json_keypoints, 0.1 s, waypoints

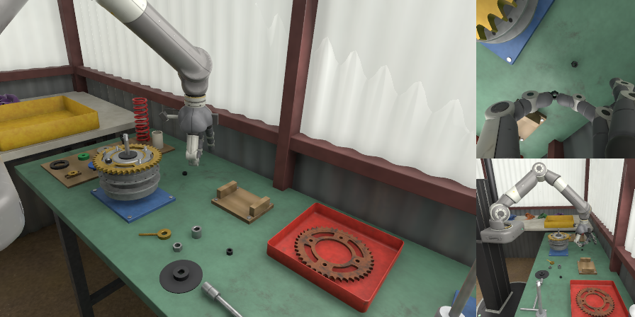R 624 128 818, 1 0 -100, 71 70 1, 6, tips 0 -17 158, 30 105 171, 0 12 160, -30 106 171. Base. Camera 140 -581 1243, 61 66 -44, 75 -66 5
{"arm": {"points": [623.4, 127.6, 937.7, 615.0, 118.6, 817.7, 633.7, 136.9, 817.8], "thumb": [0.0, -17.4, 158.4], "index": [30.3, 105.2, 170.9], "middle": [0.0, 12.1, 160.2], "ring": [-30.3, 105.9, 171.1]}, "base": [0.0, 0.0, 0.000]}

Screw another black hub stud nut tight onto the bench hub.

{"arm": {"points": [564.8, 149.9, 1002.7, 559.6, 141.2, 882.7, 570.0, 158.3, 882.7], "thumb": [0.0, -8.3, 153.0], "index": [30.3, 95.8, 175.8], "middle": [0.0, -2.0, 152.1], "ring": [-30.3, 100.0, 174.0]}, "base": [0.2, 0.0, 0.000]}
